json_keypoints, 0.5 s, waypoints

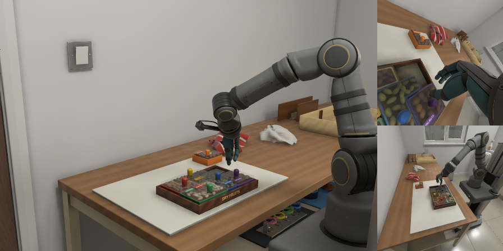R 452 -7 89, -1 -1 -100, 37 -93 0, 26, tips 12 20 105, 20 58 105, 5 58 105. Base. Camera -282 884 498, 70 -67 -25, -69 -72 1
{"arm": {"points": [453.9, -6.4, 209.1, 443.9, 13.6, 89.0, 461.0, -28.6, 89.2], "thumb": [12.3, 20.1, 104.8], "index": [20.3, 58.4, 105.4], "middle": [5.2, 58.1, 105.4]}, "base": [0.0, 0.0, 0.000]}

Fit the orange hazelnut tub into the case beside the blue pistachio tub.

{"arm": {"points": [621.6, -82.1, 204.4, 617.2, -59.1, 84.4, 625.2, -104.6, 84.3], "thumb": [12.4, 20.4, 104.0], "index": [20.3, 58.7, 105.5], "middle": [5.7, 57.9, 105.4]}, "base": [-0.1, -0.1, 0.000]}
